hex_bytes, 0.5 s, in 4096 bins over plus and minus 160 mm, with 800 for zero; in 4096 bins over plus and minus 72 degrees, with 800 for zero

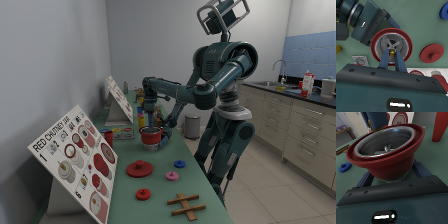R -85 432 952, -50 27 -82, -85 1 52, 94. L -86 333 949, 0 100 0, -4 0 -100, 17. Base. Camera 463, 0 27 96, 100 0 0

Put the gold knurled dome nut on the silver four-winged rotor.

8008008008008008004687E78098DB8077FE800EF9800800800
